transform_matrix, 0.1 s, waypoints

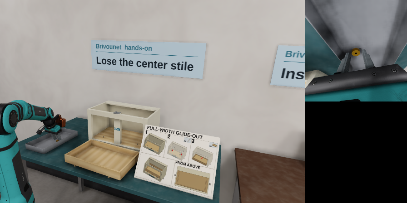R 539 142 35, 33 -6 -94, 19 98 0, 36. Base. Camera -608 -729 687, 96 15 -26, 16 -99 4
matrix: -0.924 0.186 0.334 0.539 0.175 0.982 -0.063 0.142 -0.340 0.000 -0.940 0.035; gripper: 0.036
base: 0.000 0.000 0.000

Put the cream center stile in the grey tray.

matrix: -0.924 0.187 0.335 0.537 0.176 0.982 -0.063 0.108 -0.341 0.000 -0.940 0.129; gripper: 0.075
base: 0.000 0.001 0.000
